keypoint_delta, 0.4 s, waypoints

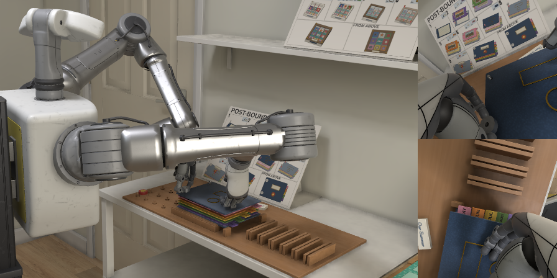R 78 576 1595, -31 44 84, 15 90 -41, 39, tips 14 23 134, 25 78 136, 6 78 136, -11 79 131. L -57 611 1662, 1 100 0, -43 1 -90, 12, tips 16 -31 122, 18 -70 124, 7 -48 68, -11 -46 61. Base. Camera 697, 1 26 97, 100 -3 0

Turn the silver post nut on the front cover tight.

R501508499498489504501510495t500500500i500500500m501523501r500500500 L501501499525499492474499506t499505500i499495500m500500500r500500500 B500500500
